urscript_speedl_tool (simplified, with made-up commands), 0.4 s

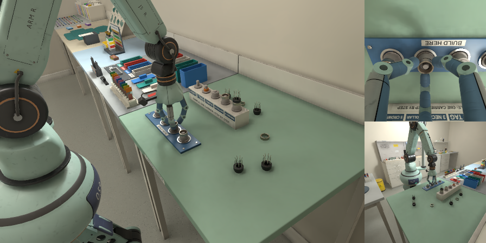R -81 453 702, 0 100 1, 0 -1 100, 25, tips 0 -20 146, 18 10 146, -18 10 146. Base. Camera 497, -6 54 84, 99 11 0

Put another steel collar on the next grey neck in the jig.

speedl(in_tool([0.000, 0.000, 0.000, 0.00, 0.00, 0.00]), a=5)
rq_move(188)
set_thumb([0.000, -0.015, 0.000])
set_index([0.009, 0.006, 0.000])
set_middle([-0.008, 0.006, 0.000])
set_base([0.000, 0.000, 0.000])
